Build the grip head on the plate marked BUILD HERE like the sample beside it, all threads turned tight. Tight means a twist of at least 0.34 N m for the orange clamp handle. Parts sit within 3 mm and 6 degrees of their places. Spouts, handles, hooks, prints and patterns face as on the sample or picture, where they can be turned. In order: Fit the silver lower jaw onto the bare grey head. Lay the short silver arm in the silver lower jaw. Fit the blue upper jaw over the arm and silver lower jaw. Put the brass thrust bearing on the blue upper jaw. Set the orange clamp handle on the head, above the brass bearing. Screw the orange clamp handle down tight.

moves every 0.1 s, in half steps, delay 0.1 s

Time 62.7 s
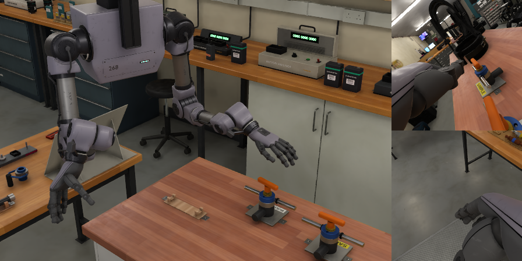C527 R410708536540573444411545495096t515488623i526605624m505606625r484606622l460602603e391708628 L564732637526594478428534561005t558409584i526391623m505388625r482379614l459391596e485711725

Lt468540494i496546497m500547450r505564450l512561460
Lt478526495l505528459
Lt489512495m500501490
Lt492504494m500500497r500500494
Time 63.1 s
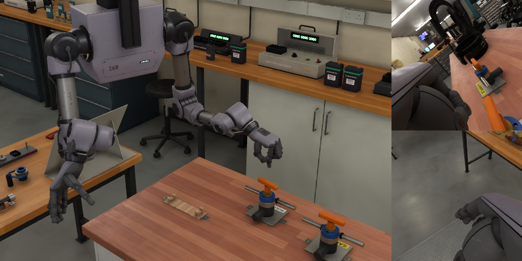C527 R410708536540573444411545495096t515488623i526605624m505606625r484606622l460602603e391708628 L564732637526594478428534561000t531450586i520462620m505456576r489461570l473462563e485711725

L500504500t492507497i501488505l500500498
L500516500t493504495i501487505
L500530500t493507497
L500542500t494507495i501485506
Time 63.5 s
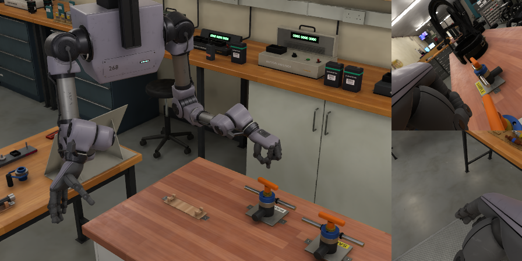C527 R410708536540573444411545495096t515488623i526605624m505606625r484606622l460602603e391708628 L564734637526594478428534561000t531452585i519465619m505456574r489460566l473462559e485711726

L502546501t494506496i501484507
L504542500t495506496
L510532494
L521520486t495507495
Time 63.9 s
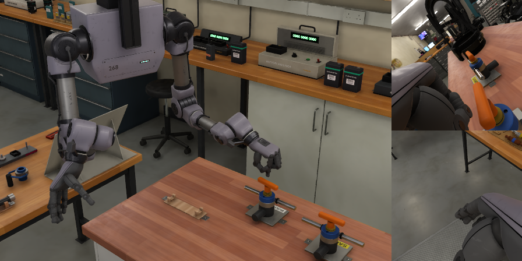C527 R410708537540573444411545495096t515488623i526605624m505606625r484606622l460602603e391708628 L564744637526594478428534561000t531453585i519467618m505456574r489460566l473462559e484711726

L525508472t496507495
L523504449t496508495i502482508
L508502430t496508495
L477500430
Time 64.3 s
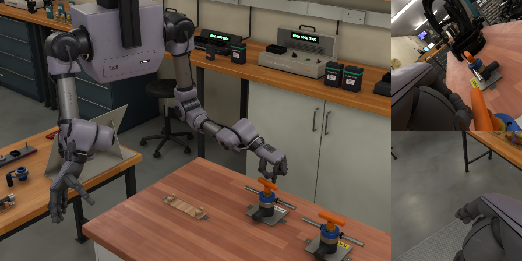C527 R410708537540573444411545495096t515488623i526605624m505606625r484606622l460602603e391708628 L569746629526594478428534561000t531456584i519465619m505456574r489460566l473462559e487711719

L446500452t497502497
L426500483t498501498i500499500
L429500516t497500499i500499500
L445502551
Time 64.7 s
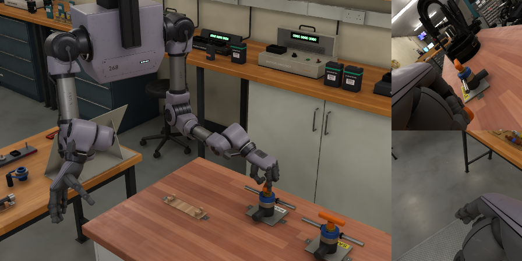C527 R410708536540573444411545495096t515488623i526605624m505606625r484606622l460602603e391708628 L558745621526594478428534561000t527459581i521449626m505456574r489460566l473462559e478712708

L474502570t497499499i500503499
L512502573i500505499
L546500559t498499499i500506498
L570500535t499499499i500505498
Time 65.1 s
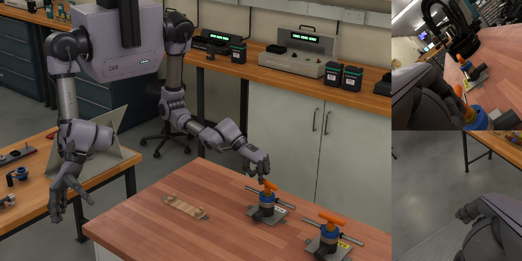C527 R410708536540573444411545495096t515488623i526605624m505606625r484606622l460602603e391708628 L555746634526594478428534561000t523458581i521450626m505456574r489460566l473462559e471711720

L575500498t499499499i500505498
L563498460i500503499
L537500436t499499500i500502500
L502500425
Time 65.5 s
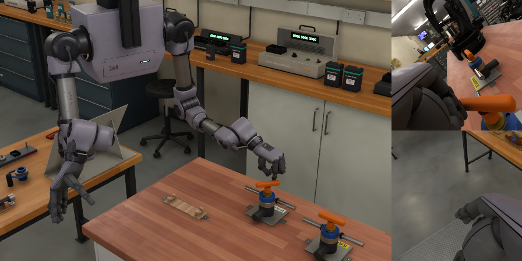C527 R410708537540573444411545495096t515488623i526605624m505606625r484606622l460602603e391708628 L569746632526594478429534561000t522457581i520459622m505456574r489460566l473462559e486711722

L470500431i500498501
L441500457i500497501
L428502491i500499500
L428502527i500499500
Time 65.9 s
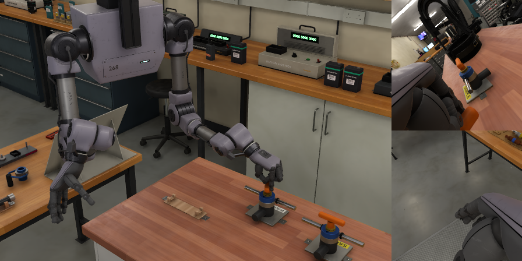C527 R410708536540573444411545495096t515488623i526605624m505606625r484606622l460602603e391708628 L561746621526594478428534561000t521457581i520456624m505456574r489460566l473462559e481712708

L451502553i500499500
L484502572i500498500
L519502573
L551500555i500498501
